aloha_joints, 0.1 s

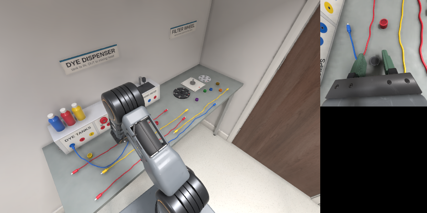R joints -4 47 114 89 -47 157, 503 -109 34, 27 -72 -64, -94 -34 -2, 42. Torso joints 515. Base. Camera 6 116 747, 57 -43 -70, -60 -80 0
[-0.066, 0.829, 1.997, 1.560, -0.822, 2.744, 0.44, 0.515, 0.000, 0.000, 0.000]

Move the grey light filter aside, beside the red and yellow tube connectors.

[-0.055, 0.852, 1.985, 1.535, -0.819, 2.761, 0.44, 0.515, 0.000, 0.000, 0.000]
